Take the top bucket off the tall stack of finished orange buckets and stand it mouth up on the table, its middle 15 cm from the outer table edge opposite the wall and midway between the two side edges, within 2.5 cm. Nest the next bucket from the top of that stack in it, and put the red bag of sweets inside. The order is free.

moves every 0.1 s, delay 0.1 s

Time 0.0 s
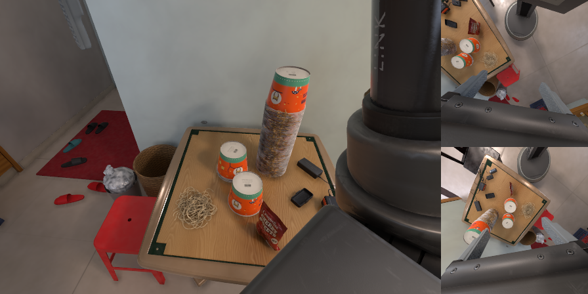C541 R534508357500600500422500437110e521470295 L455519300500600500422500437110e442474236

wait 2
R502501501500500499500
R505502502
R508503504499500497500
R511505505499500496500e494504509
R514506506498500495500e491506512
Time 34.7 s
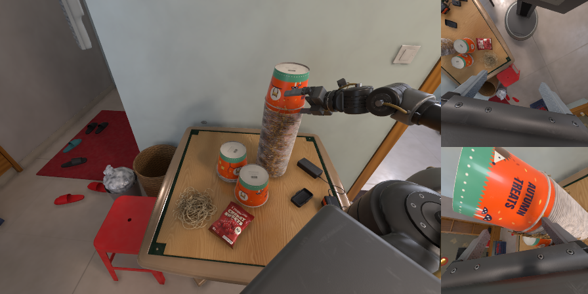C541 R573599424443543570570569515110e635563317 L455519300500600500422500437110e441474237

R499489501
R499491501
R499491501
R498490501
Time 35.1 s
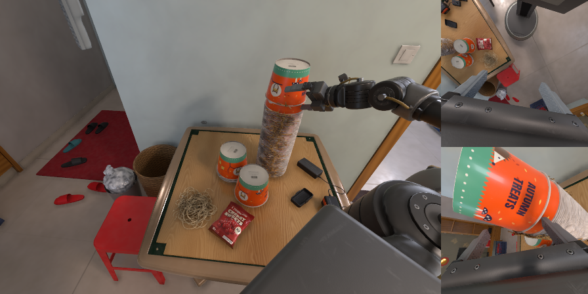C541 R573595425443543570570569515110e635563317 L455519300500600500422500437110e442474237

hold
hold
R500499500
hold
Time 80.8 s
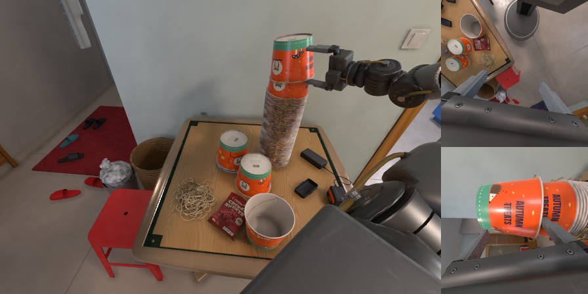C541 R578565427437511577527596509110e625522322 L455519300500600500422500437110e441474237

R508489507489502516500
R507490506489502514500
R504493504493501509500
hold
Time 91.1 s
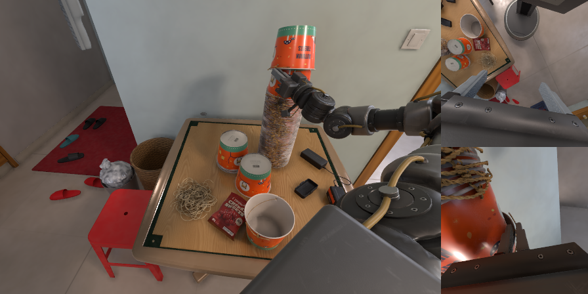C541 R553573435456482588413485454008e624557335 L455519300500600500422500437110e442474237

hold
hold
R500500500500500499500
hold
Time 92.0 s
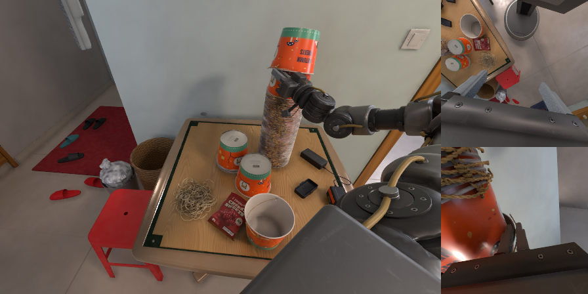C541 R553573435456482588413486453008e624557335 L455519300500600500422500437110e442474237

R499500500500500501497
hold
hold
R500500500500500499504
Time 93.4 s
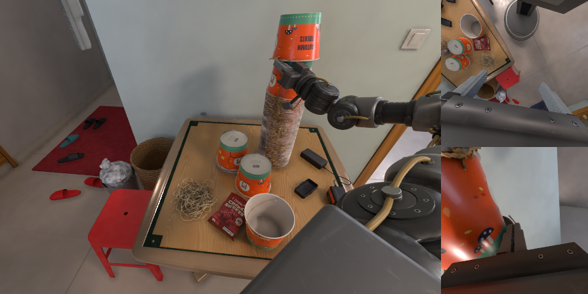C541 R553565435456483588413486454003e626555333 L455519300500600500422500437110e442474236

R504466490
R503480492
hold
hold
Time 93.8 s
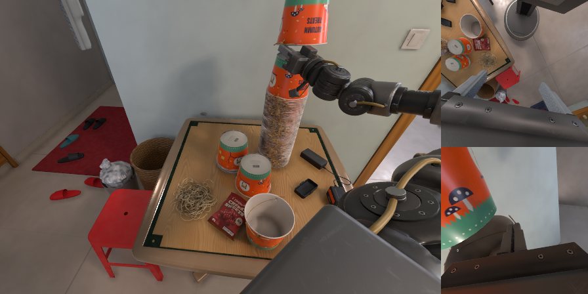C541 R554552432456483588413486454003e629551328 L455519300500600500422500437110e442474237

R500500501501500500500
hold
hold
hold
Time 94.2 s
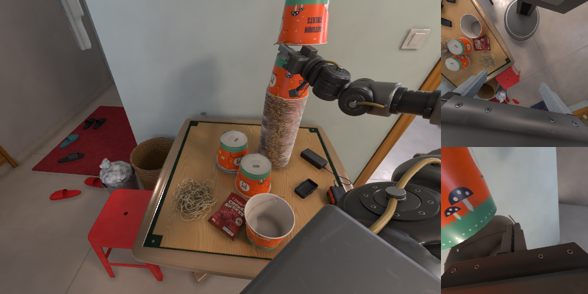C541 R554552432456482588413486453003e629551327 L455519300500600500422500437110e442474236

R510499478501499497500
R520500459502499492500
R529503449504498486500e524474449
R530506452505496482500
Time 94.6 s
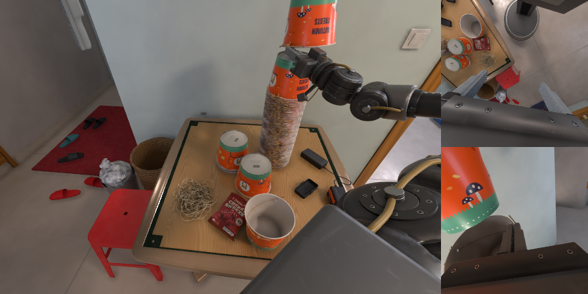C542 R559552422454484587412492453003e633547321 L455519300500600500422500437110e442474236

R528509460505495480500
R526511466505495479500
R525512470504495478500
R524511472504495479500
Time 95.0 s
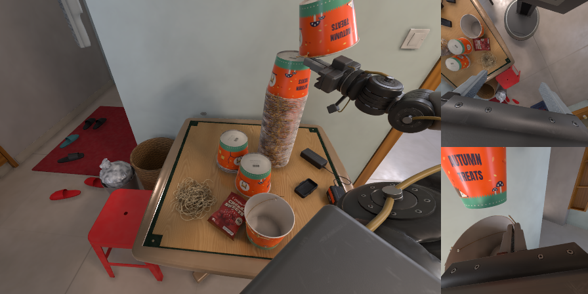C541 R568555409447490584416515449003e638537304 L455519300500600500422500437110e441474237

R523510474504494479500
R522509476504493479500
R521509478504493479500
R521508480504493479500
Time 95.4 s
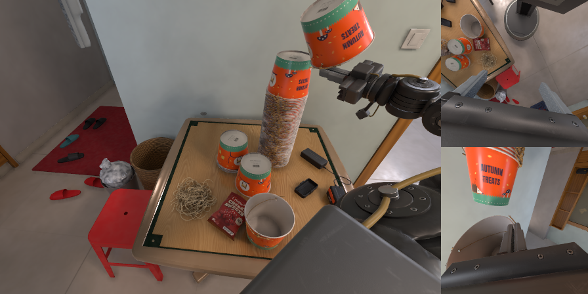C541 R578559398439503579430543443003e639529292 L455519300500600500422500437110e441474237

R519507482503493480500
R519506483503492479500
R517505484503491480500
R516504486504491480500
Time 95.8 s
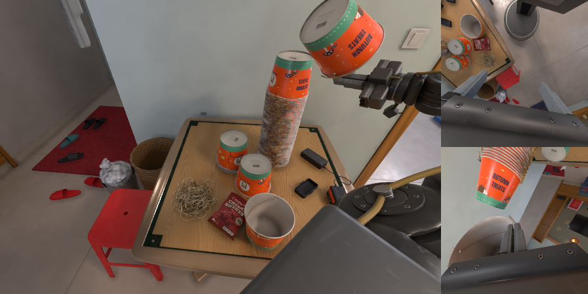C541 R586562390434518573450563440003e637520284 L455519300500600500422500437110e441474236

R515503488504490481500
R514503489504490481500
R513502490503489481500
R512501491503489482500
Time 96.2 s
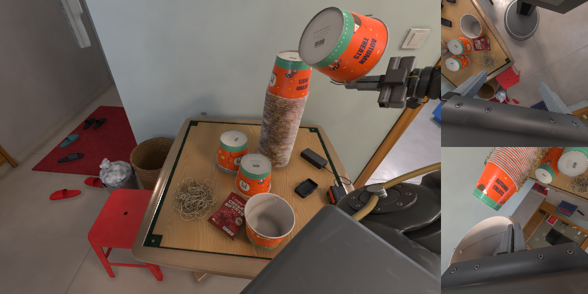C541 R592564386431532565477575439003e633513282 L455519300500600500422500437110e441474236

R510500493504489482500
R509500494504488482500
R506500495504487483500
R504500496504487484500
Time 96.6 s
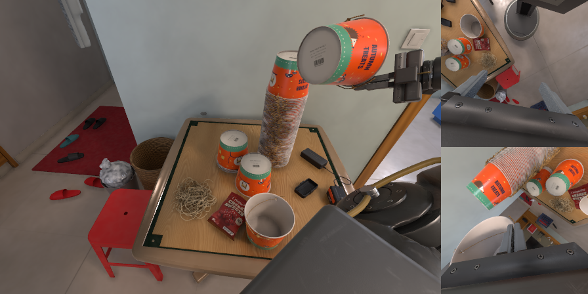C541 R596564383431546556505580441003e629505284 L455519300500600500422500437110e441474237

R503500497505487484500
R501499498505487484500
R499499498505486484500
R497500498505485484500
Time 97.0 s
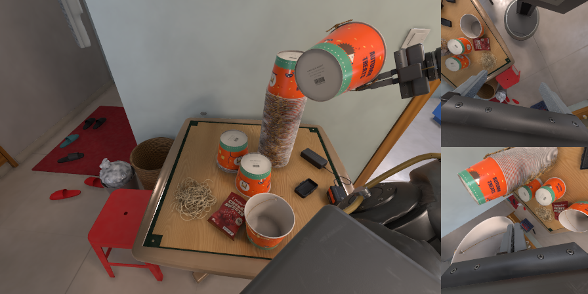C541 R597564382433556548529580448003e623499288 L455519300500600500422500437110e441474236

R495500499506484485500e481482518
R493501501506484486500
R491501501506484487500
R489502501506484487500
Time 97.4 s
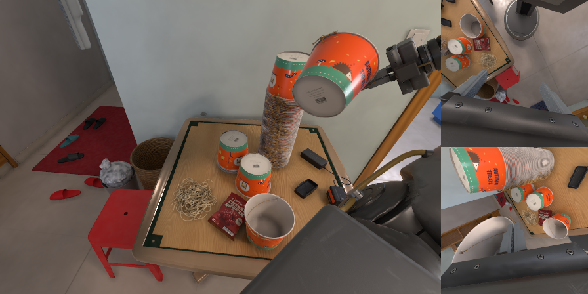C541 R595564382437567538557574465003e616492294 L455519300500600500422500437110e442474237

R487502501506483488500
R484504500506483488500
R482505500507482489500
R481506500507482490500
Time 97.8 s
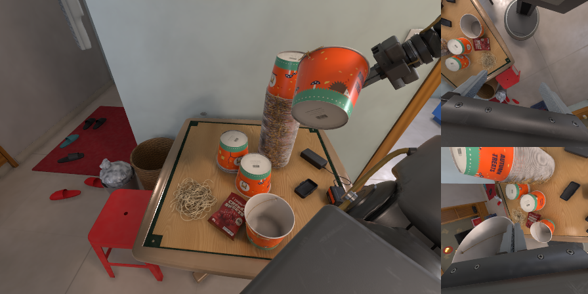C541 R589566382441575530575565486003e608487301 L455519300500600500422500437110e442474237

R480506500507482491500
R478508499507482491500e484493510
R476509498508481492500e491496505
R475510497508481493500e496499502
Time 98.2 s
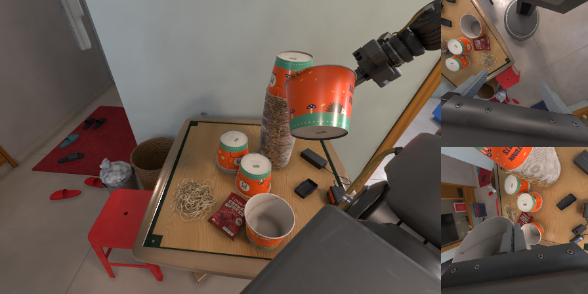C541 R581569382444580524583555511003e600483306 L455519300500600500422500437110e442474236

R474510496508481494500e495499504
R473512495508481494500e495499506
R471513494509480495500e499501505
R471515493509480497500e506505504
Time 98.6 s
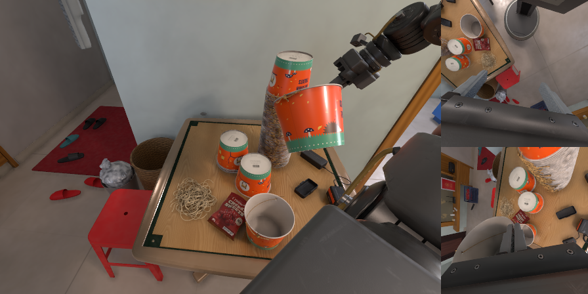C541 R573572381446582519582546534003e598483308 L455519300500600500422500437110e441474237

R471516491509481499500e512510503
R471517490510481500500e517514503
R472517489511481501500e521517503
R473518488511481502500e525522505
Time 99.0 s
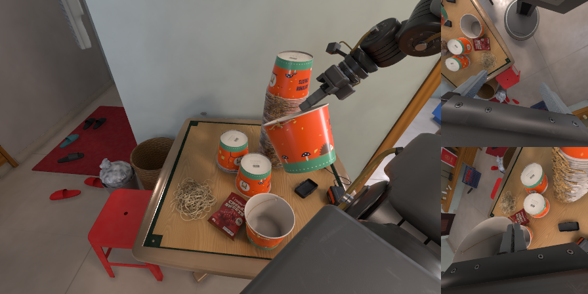C541 R560579378443581515569537563003e602486310 L455519300500600500422500437110e441474237

R474520487511481504500e526525507
R475521486511482505500e521524510
R477521485511483507500e516522511
R479522484511484508500
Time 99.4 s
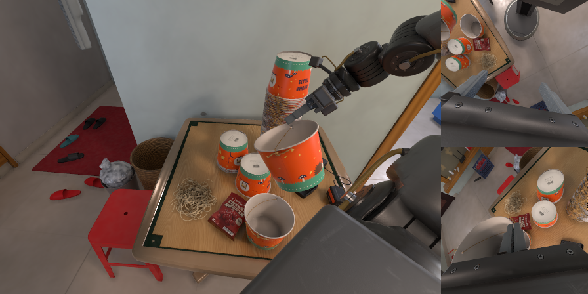C541 R550587373436576512549528583003e611495312 L455519300500600500422500437110e441474237

R482523485511485510500
R485524485512486512500
R489525485512487514500
R493525486511488515500
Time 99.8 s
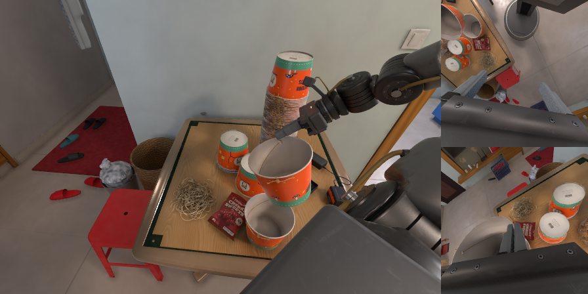C541 R544595368426566509530521593003e617505317 L455519300500600500422500437110e442474237

R498525488510490516500
R501526489509492517500
R503530492506495516500
R503534493504497513500
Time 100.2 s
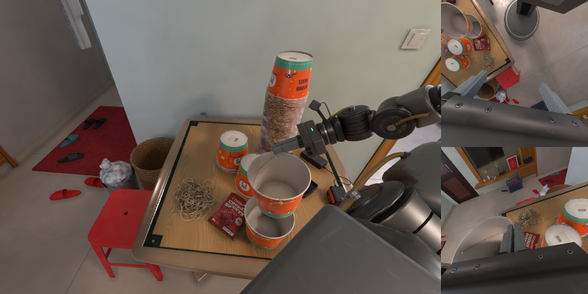C541 R543606363411546506512510599003e625521321 L455519300500600500422500437110e441474237

R502526496502499508500
hold
hold
hold
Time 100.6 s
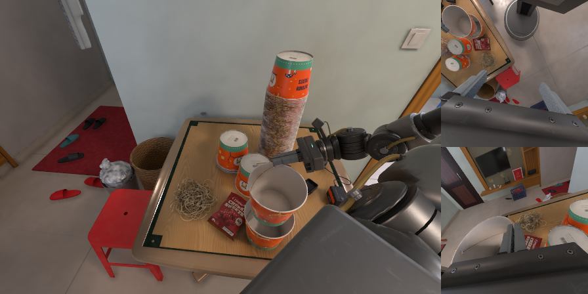C542 R543615361407536506510509599003e627534326 L455519300500600500422500437110e441474236

hold
hold
R501509501494502499500
R502520502490504499500
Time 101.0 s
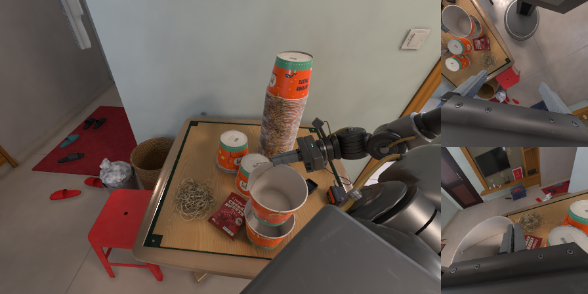C541 R543614361407537506510509599003e627533326 L455519300500600500422500437110e442474237

R502535501491503499500
R501545500
R500551500
R500551500
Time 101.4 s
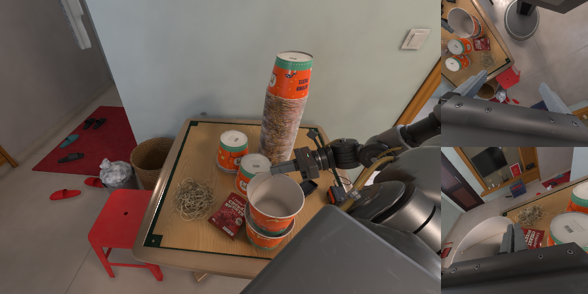C541 R544628362408538505513518597003e626542330 L455519300500600500422500437110e442474237

R500545500500501500500
R500537499
R500525499
R500517499
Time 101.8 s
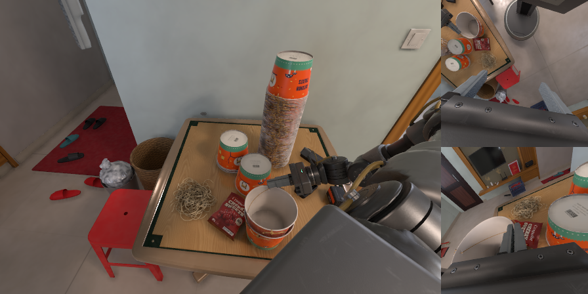C541 R544645362408538505513519597003e624557335 L455519300500600500422500437110e441474236

R500508500
hold
hold
hold
hold
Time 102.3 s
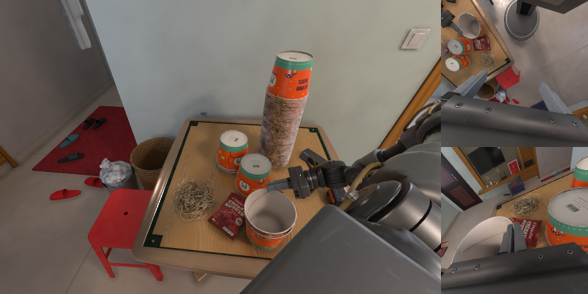C541 R544648362408538506514518597003e623561336 L455519300500600500422500437110e441474237

hold
R500502499
R500504499
R500507499
R500507500
R499507500
